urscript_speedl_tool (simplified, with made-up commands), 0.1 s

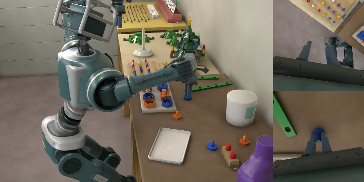R 254 836 1630, 0 100 0, 27 0 -96, 17. L -115 579 2041, -1 100 0, 44 0 -90, 40. Base. Camera 862, -1 45 89, 100 1 0

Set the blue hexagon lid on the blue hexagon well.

right: speedl(in_tool([0.000, 0.000, 0.000, 0.00, 0.00, 0.00]), a=5)
right: rq_move(230)
left: speedl(in_tool([0.000, 0.000, 0.000, 0.00, 0.00, 0.00]), a=5)
left: rq_move(162)
set_base([0.000, 0.000, 0.00])
